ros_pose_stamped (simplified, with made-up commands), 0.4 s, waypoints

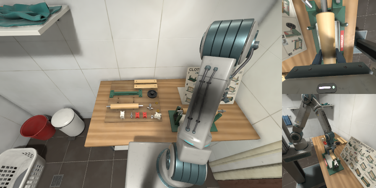R 374 -223 916, 0 1 -100, -100 -3 0, 41. Base. Camera -1 151 1567, 62 1 -78, 2 -100 0
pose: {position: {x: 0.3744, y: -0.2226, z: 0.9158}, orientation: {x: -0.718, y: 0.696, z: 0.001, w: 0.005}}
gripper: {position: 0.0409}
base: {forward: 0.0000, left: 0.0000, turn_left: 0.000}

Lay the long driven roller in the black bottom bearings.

pose: {position: {x: 0.3744, y: -0.2226, z: 0.8708}, orientation: {x: -0.726, y: 0.688, z: 0.000, w: 0.005}}
gripper: {position: 0.0309}
base: {forward: 0.0000, left: 0.0000, turn_left: -0.001}
